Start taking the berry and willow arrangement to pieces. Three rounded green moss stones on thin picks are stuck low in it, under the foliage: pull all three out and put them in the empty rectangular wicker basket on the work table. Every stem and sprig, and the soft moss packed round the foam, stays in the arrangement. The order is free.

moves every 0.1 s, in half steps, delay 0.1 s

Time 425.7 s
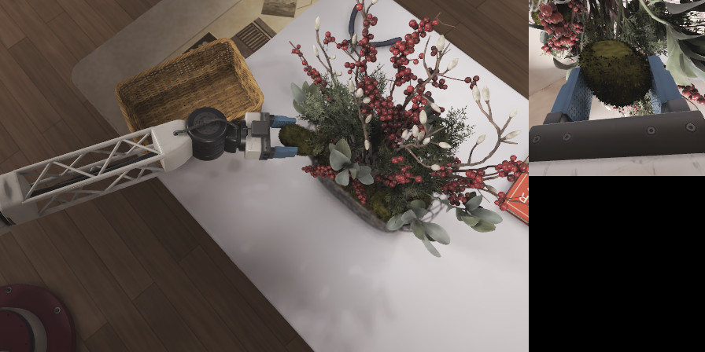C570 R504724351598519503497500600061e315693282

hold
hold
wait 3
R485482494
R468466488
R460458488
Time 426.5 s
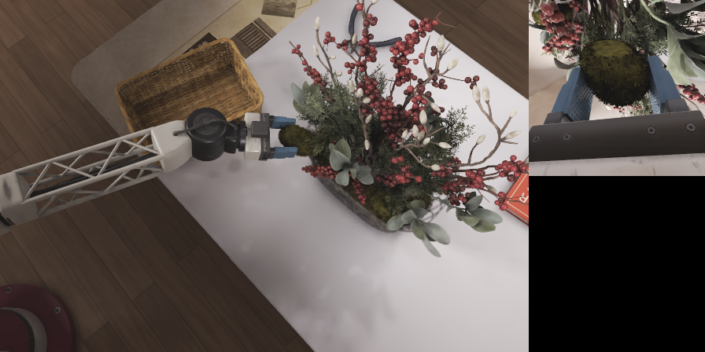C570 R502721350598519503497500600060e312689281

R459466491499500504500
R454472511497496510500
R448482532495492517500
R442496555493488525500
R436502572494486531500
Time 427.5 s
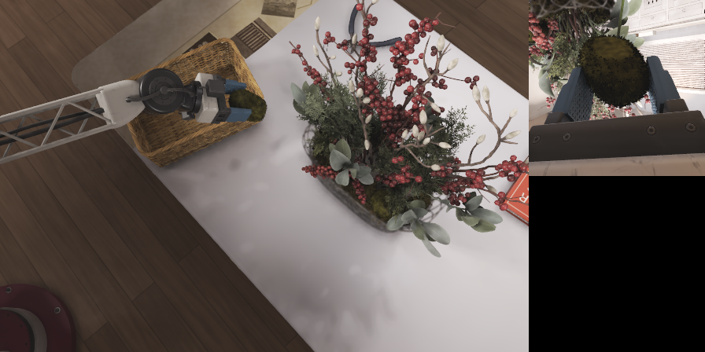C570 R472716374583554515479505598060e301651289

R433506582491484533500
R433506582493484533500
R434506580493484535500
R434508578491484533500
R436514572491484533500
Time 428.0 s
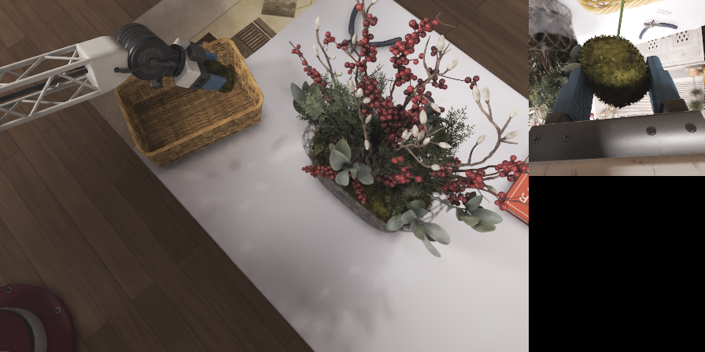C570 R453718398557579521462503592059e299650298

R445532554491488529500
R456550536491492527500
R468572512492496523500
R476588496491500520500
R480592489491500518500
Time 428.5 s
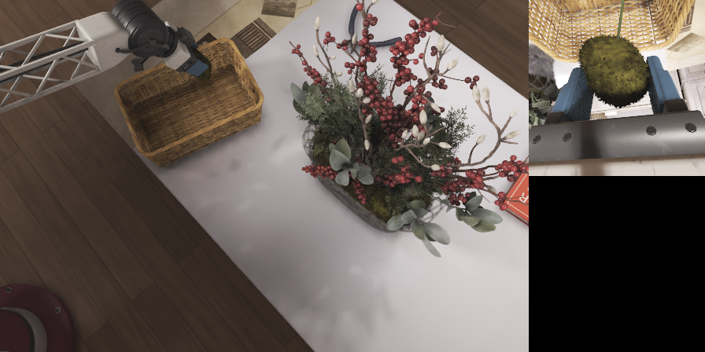C570 R442730406538590519456500590059e301656304

R482588491492500516500
R487580493495500511500
R491568496496500507500
R497538497
hold
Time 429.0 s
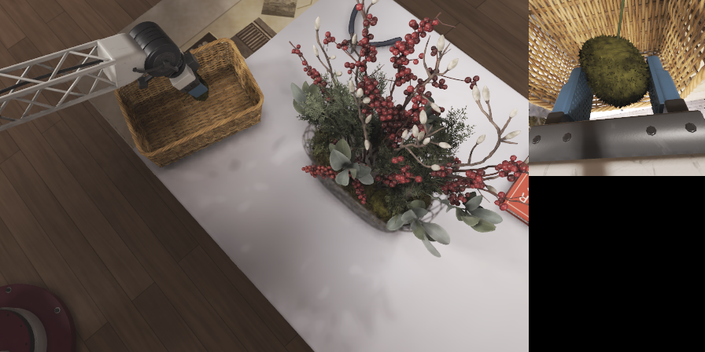C570 R439751404528595514456500590059e304661306

hold
hold
hold
R518510509500500500505
R535520517
R543530519
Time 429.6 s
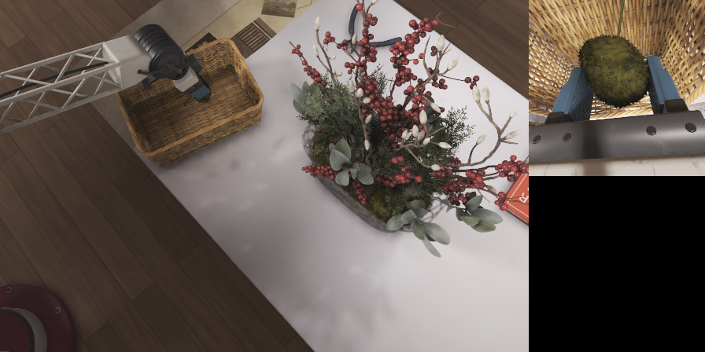C570 R443754406528595514456500590060e307665308

R540528521
R539530518
R535530517
R529532516
R524530512
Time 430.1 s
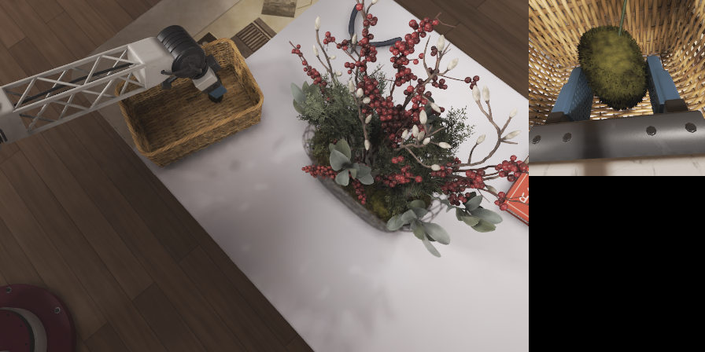C570 R452761410528595514456500590059e315678313

R520532509
R516532508
R513534507
R511528505
R505528503
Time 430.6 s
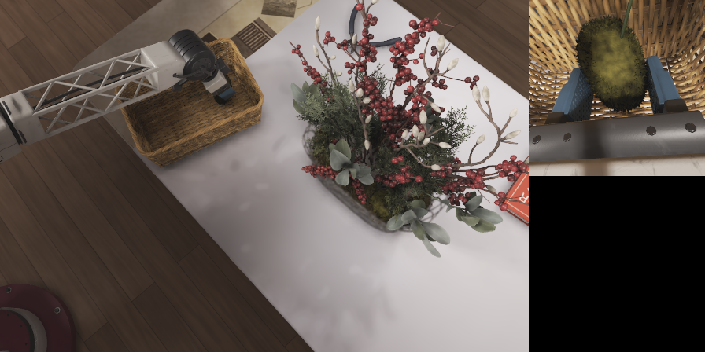C570 R456767412528595514456500590059e319685315

hold
R499506502500500500505
hold
hold
hold
hold
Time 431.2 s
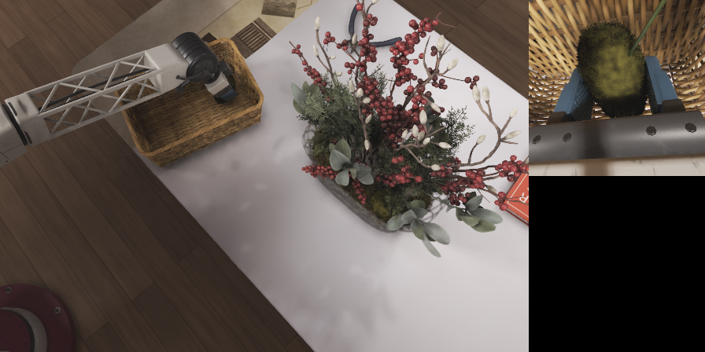C570 R456770412528595513456500590056e320687315

hold
hold
R500502500500500500520
hold
hold
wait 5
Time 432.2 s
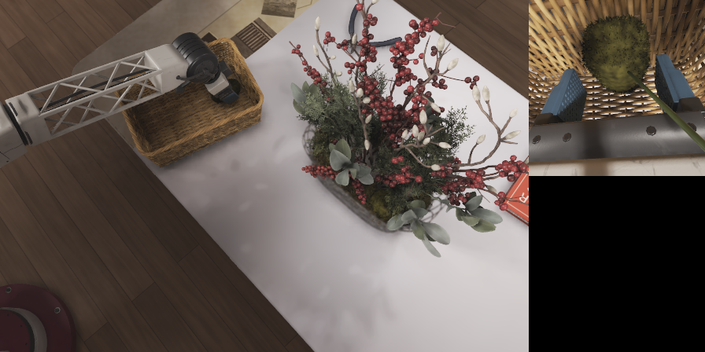C570 R456770412528595513456500590076e320687315

hold
hold
R498468499500500500518
R498434499
R496406499
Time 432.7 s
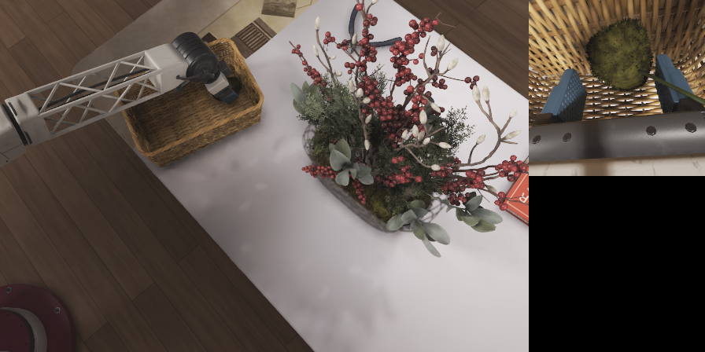C570 R456763412528595514456500590083e319684315

R495404495
R496394493
R497394489
R500408475503500497500
R508424454504500493500
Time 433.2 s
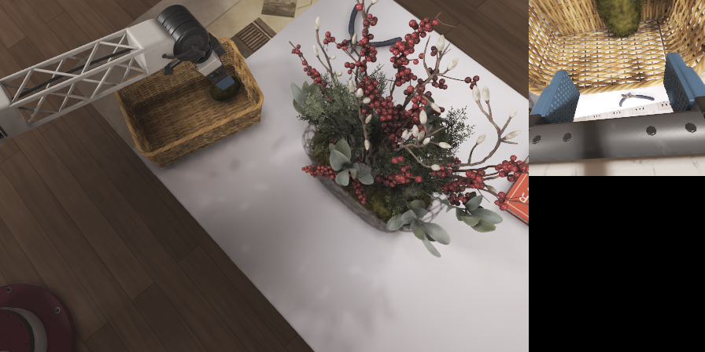C570 R455737409529595514456500590094e315673310

R516448430507498489500
R525462411508496486500
R530472398508496484500
R529476396508496484500
R531476395509496482500
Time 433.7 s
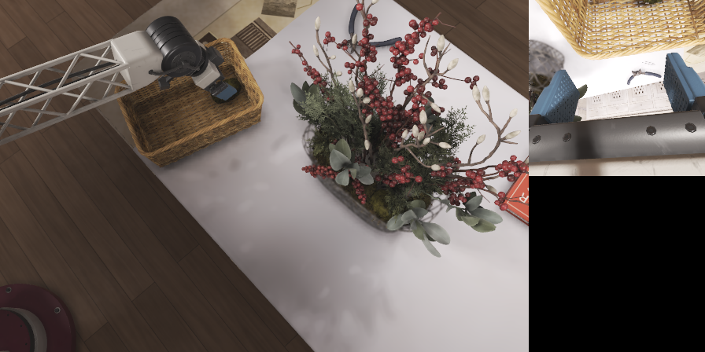C570 R460728389539590521453500588094e310657295

R535480397509496482500
R542484401510496486500
R550488403507496487500
R559494408507496487500
R566500412507496487500
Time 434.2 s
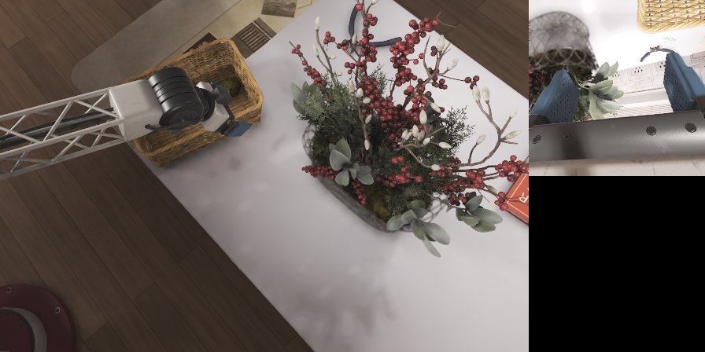C570 R471723363550582529450500587094e309650280

R572500413507496487500
R572498415507496489500
R572502413507496489500
R572502413507496489500
R570500413507496487500
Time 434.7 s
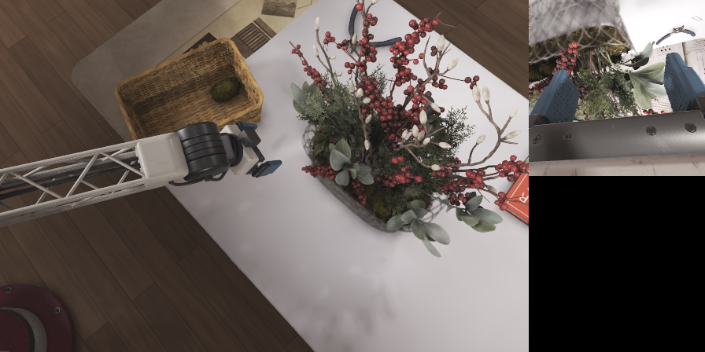C570 R490723340557574536447500584094e318655269

R570500415507496487500
R572500413507496489500
R572504415507496489500
R564500421507496489500
R557504432506496491500
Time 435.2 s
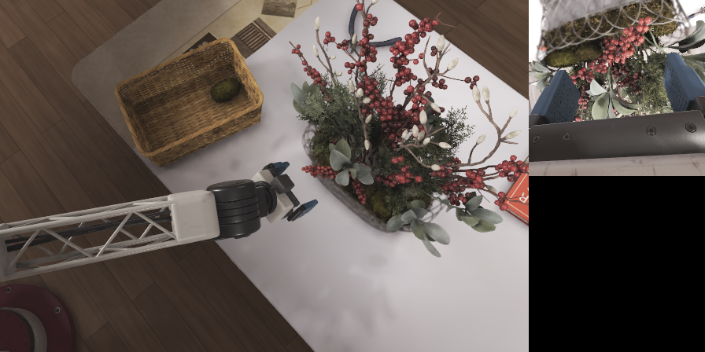C570 R510724316562565543443500582094e329664258

R543504453504498493500
R528506470503498495500
R513504489
hold
R500500500
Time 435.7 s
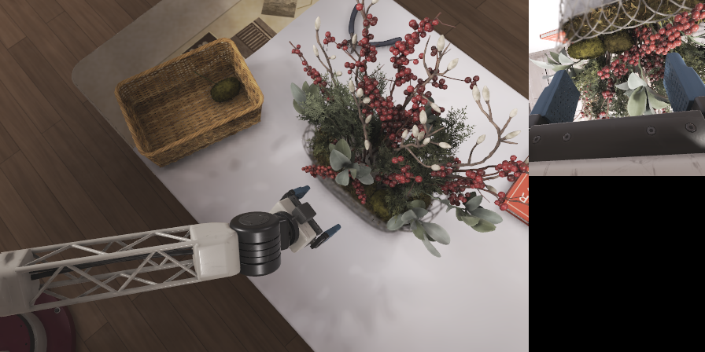C570 R516724308564561546442500581094e333669254

hold
hold
hold
hold
R499498502
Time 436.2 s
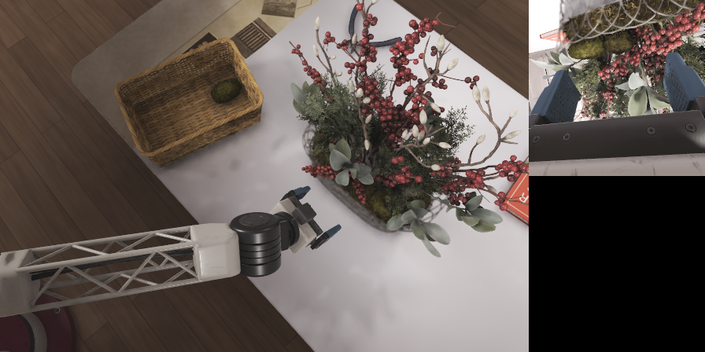C570 R516724308564561546442500581094e333669254

hold
R499500502
hold
hold
hold
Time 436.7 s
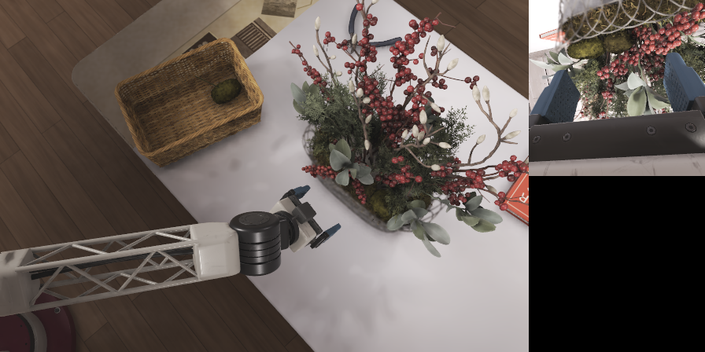C570 R516724309564561546442500581094e333669254

R514510508509496490463
R531520516518492480500
R540530521521490474500
R540526521524490473500
R539528518524490473500
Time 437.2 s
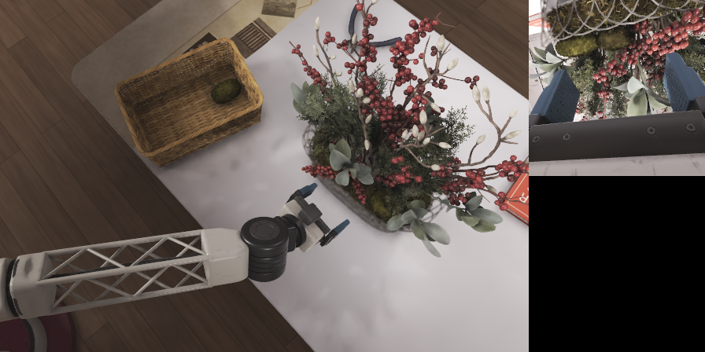C570 R524730313570541559436499577073e337681254

R539526518522490473500
R536524522519490476500
R533522523515492481500
R532520527511496488500
R532516529506498493500
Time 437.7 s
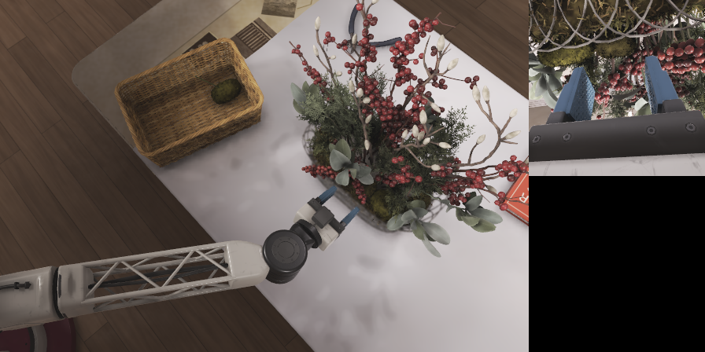C570 R533735319570522568431500572057e345704255

R528512528
R523512523
R520508520
R516508517
R510504509
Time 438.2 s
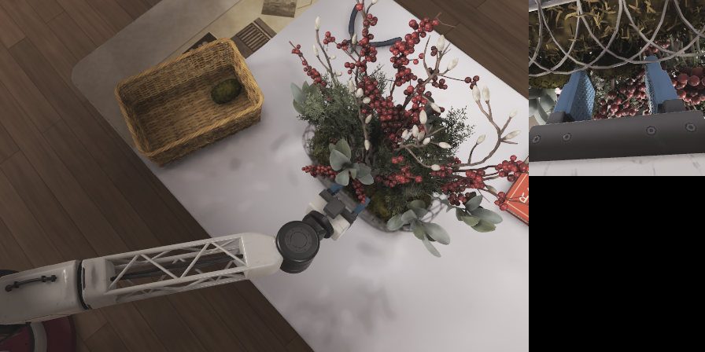C570 R539737324571521568431501572057e351713258

hold
R502502501
hold
hold
R501500502
R501498502
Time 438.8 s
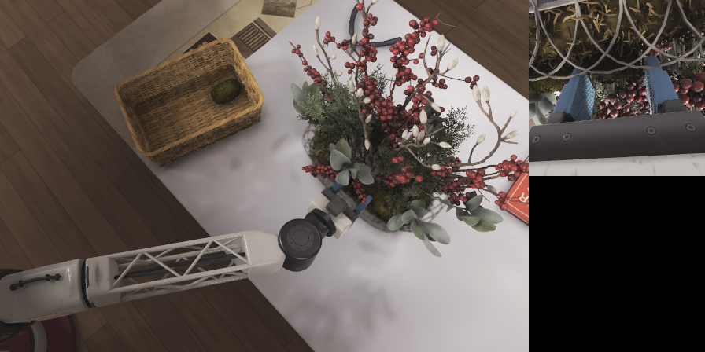C570 R539738324571521568431500572057e351714258

R505498505
R506498508
hold
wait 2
R501500502
R505502505
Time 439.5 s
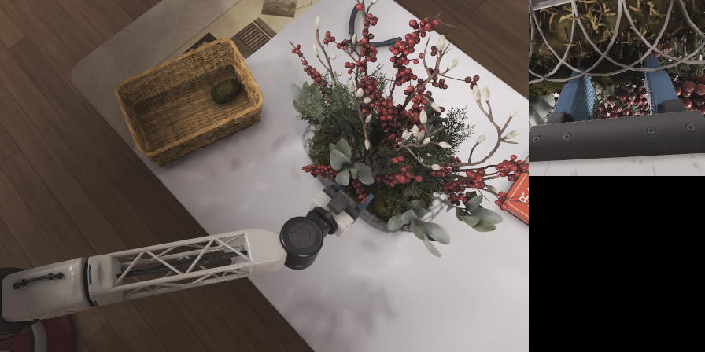C570 R540737325570521568431500572057e352716259

R506502508
R509504506
R500500500
hold
hold
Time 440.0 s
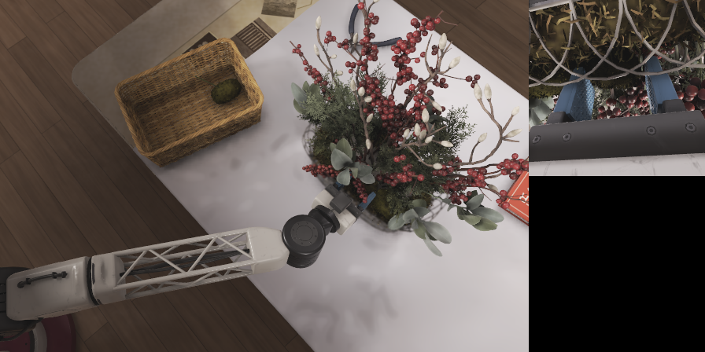C570 R541738326570521568431500572057e353717259

R500500500
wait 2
R501500498500500500511
hold
R503500497
hold
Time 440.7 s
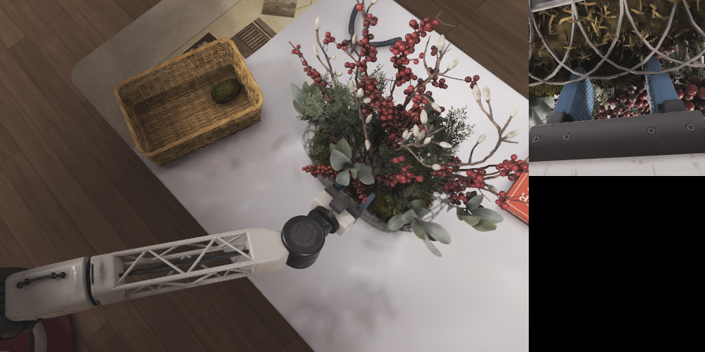C570 R541737325571521568431500572066e353717259

R503500497
R503500497
R503500497
R503500497
hold
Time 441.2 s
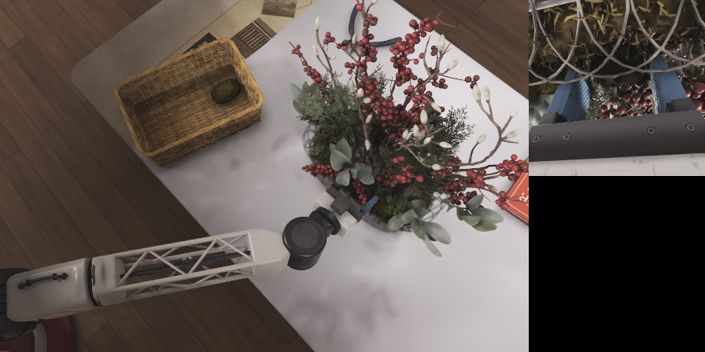C570 R542737325570521568431500572068e354717259

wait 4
R502502499
hold
hold
hold
R500500500499500502491
hold
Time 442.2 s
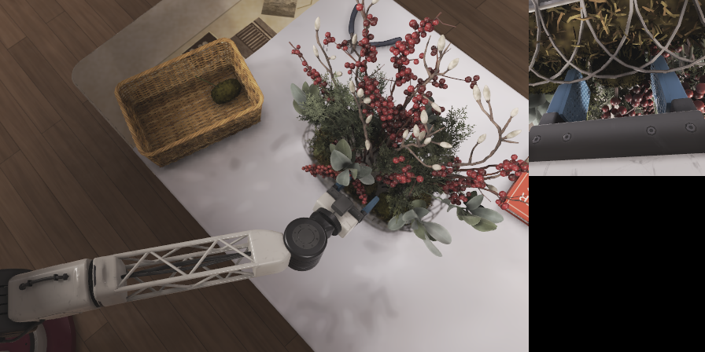C570 R542738324570521568431500572068e354718259

hold
hold
hold
hold
hold
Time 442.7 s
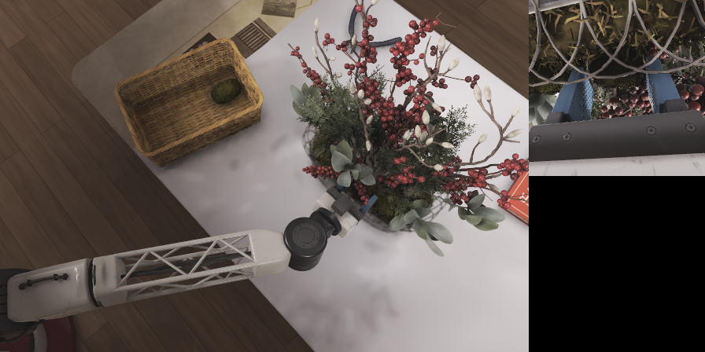C570 R542738325570521568430500572059e354717259

R500500500
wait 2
R501500502
R503500503
R505500505
R507502506
R498502499
R497502497
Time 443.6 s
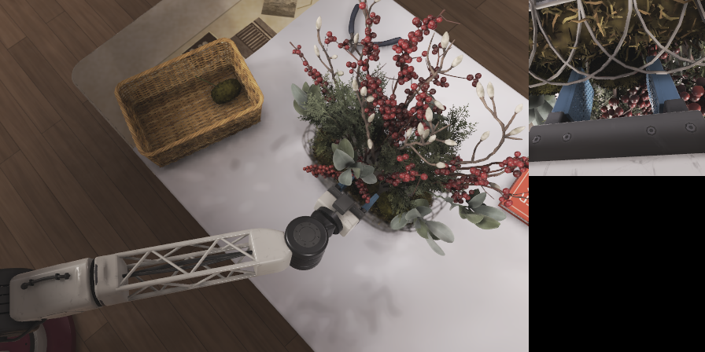C570 R542738325570521568430500572059e354718259

hold
hold
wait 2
R500500500505502495503
R498498499511502490500e494510498
R500496500511502488500e494510498
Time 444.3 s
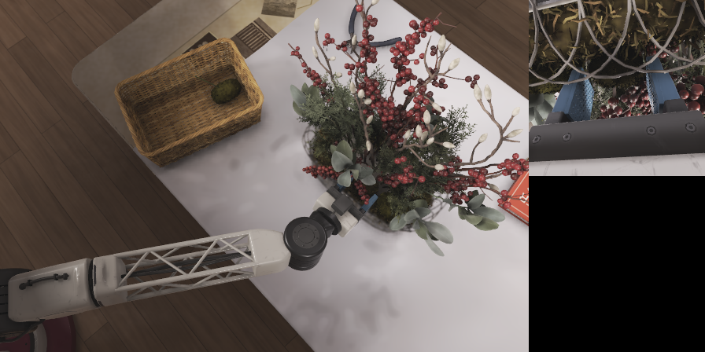C570 R542738325571518568431500572059e353719259

R500496500509502490500e498512499
R500500500506500493500e498510499
hold
hold
hold
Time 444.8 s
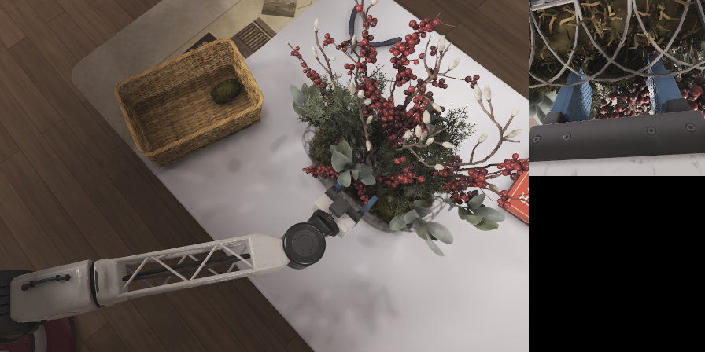C570 R542737325572510569431500572062e353721259

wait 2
R502500501
R505500503e505496503
R507500506e507490504
R506500508e507490504
R500500500e500502500
R497502497
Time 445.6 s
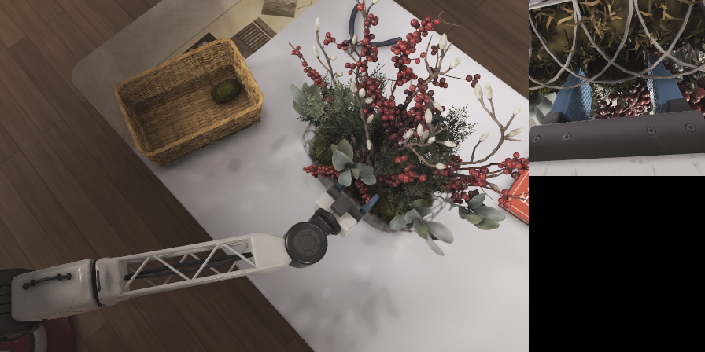C570 R543737326572510569431500572062e354719259

hold
hold
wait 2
R501500502
R505500503
R507500504499500502500
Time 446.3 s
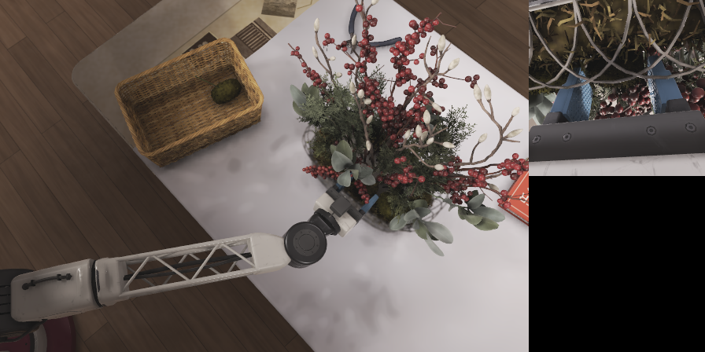C570 R543737325572510569431500572062e354720259

R507500506
hold
R503502503
hold
hold
R500502500500502500460
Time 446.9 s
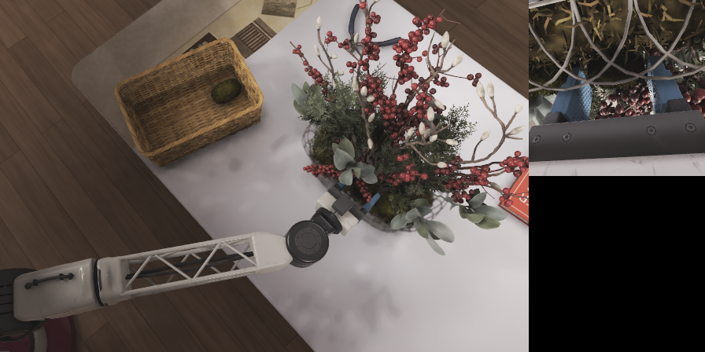C570 R543737326571510569431499572062e355721259

R499502498500502500460
R499502498498500499460
R500500500498500499460
R502500501500502500490
R502500501500502500490
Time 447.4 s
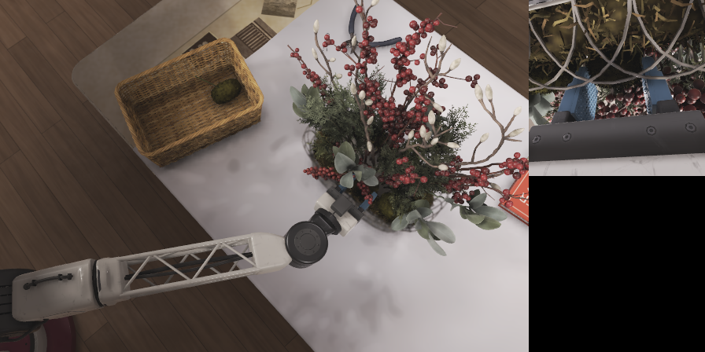C570 R543737326572510569431500572050e354720259

R502500501500500500490
hold
hold
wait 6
R499498496
R496498493
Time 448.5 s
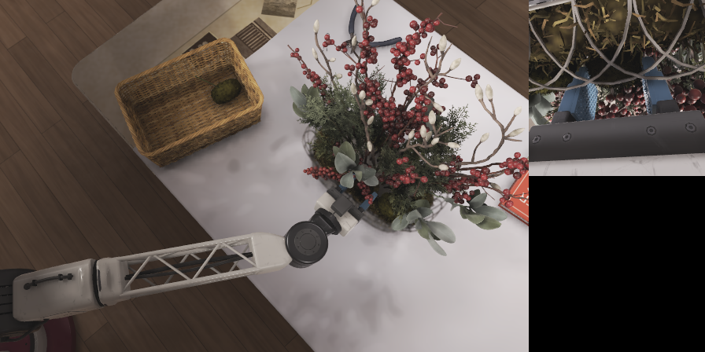C570 R543737325572510569431500572050e354720259

R496496491
R494498490
R495496488500500500490
R496496491500500500460
hold
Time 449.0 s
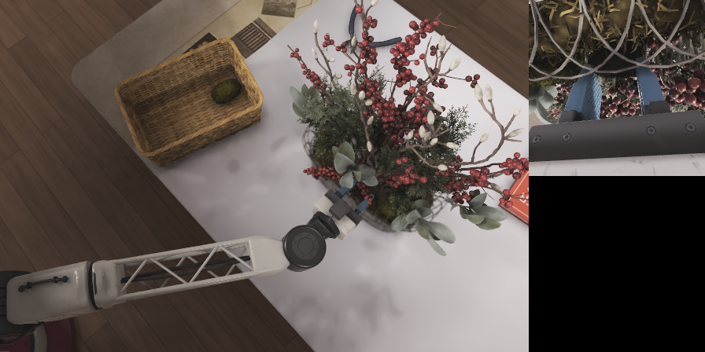C570 R541736323572510569431500572040e353718258

R498502499
hold
hold
hold
hold
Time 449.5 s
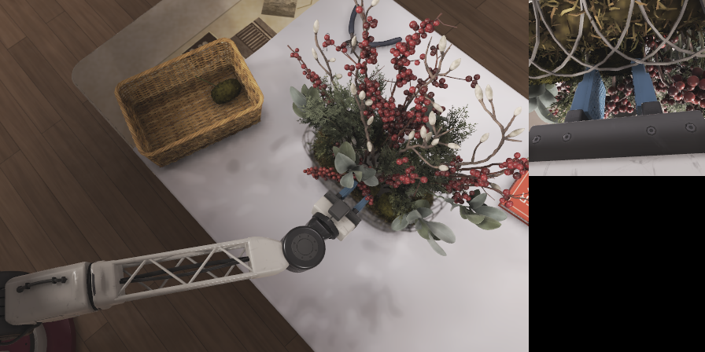C570 R541736323572510569431500572016e352717258

hold
hold
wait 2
R491498487
R480498474
R476492467
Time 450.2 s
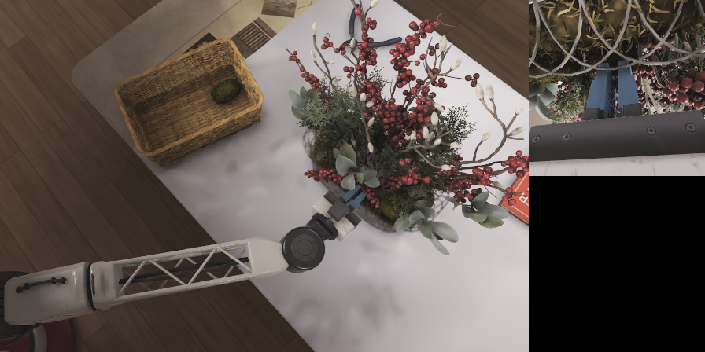C570 R539736320572510569431500572008e351715256

R477492467
R483486469
R491480473
R500472477
R507466479
